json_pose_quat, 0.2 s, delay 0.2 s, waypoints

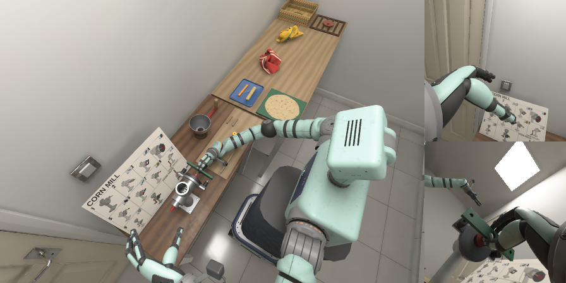R 467 137 171, 3 100 -1, -1 1 100, 20, tips 12 21 104, 18 53 105, 4 54 105. L 370 419 515, 61 -61 -50, -77 -60 -22, 81, tips 13 10 103, 18 -89 104, 3 -89 105. Base. Camera 244 391 982, 27 -43 -86, -85 -53 0
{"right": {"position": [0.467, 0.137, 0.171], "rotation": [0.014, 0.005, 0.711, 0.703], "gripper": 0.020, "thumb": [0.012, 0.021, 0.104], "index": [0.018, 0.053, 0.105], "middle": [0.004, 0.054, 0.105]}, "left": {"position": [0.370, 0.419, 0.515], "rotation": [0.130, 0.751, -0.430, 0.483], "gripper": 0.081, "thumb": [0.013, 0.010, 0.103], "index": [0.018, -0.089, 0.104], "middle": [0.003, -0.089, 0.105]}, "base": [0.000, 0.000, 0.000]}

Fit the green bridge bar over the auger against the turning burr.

{"right": {"position": [0.469, 0.142, 0.171], "rotation": [0.012, 0.002, 0.710, 0.704], "gripper": 0.006, "thumb": [0.012, 0.029, 0.102], "index": [0.018, 0.050, 0.104], "middle": [0.004, 0.052, 0.105]}, "left": {"position": [0.370, 0.418, 0.515], "rotation": [0.130, 0.751, -0.431, 0.482]}}
